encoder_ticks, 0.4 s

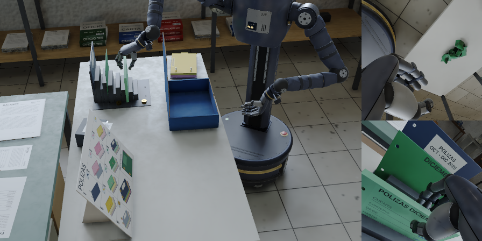R joints -42 132 13 97 62 -58 112, 570 -524 954, 10 -18 -98, 50 -84 21, 26, tips 15 27 125, 21 67 125, 4 67 125, -12 68 121, -28 70 109. L joints 8 42 -47 118 49 -52 157, 389 42 737, 33 -92 -21, 7 -20 98, 24, tips 15 -28 124, 21 -66 125, 4 -66 125, -12 -67 122, -28 -69 109. Torso joints 643. Base. Camera 2092 494 2046, -71 -34 -62, -42 91 -2
1572,3547,2192,3154,2752,1386,3319,26,15,27,125,21,67,125,4,67,125,-12,68,121,-28,70,109,2141,2524,1518,3394,2600,1454,3835,24,15,-28,124,21,-66,125,4,-66,125,-12,-67,122,-28,-69,109,643,0,0,2048

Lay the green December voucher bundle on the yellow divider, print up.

1572,3547,2193,3154,2751,1386,3319,9,15,36,125,21,59,125,4,59,125,-12,59,121,-28,60,110,2141,2525,1518,3394,2600,1455,3835,24,15,-27,124,21,-66,125,4,-66,125,-12,-67,122,-28,-69,109,643,0,0,2048
